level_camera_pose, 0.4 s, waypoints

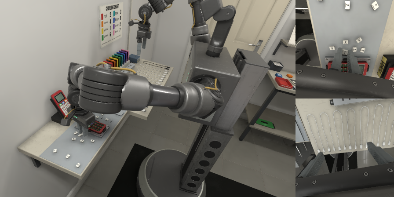R 11 368 992, 0 100 0, 23 0 97, 110. L -206 591 507, 0 100 0, -85 0 53, 14. Base. Camera 645, 8 59 80, 99 -14 0
R503592498500600500523500597110 L449648377500600500415500553014 B500500500

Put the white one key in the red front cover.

L452648387501600500492500600011
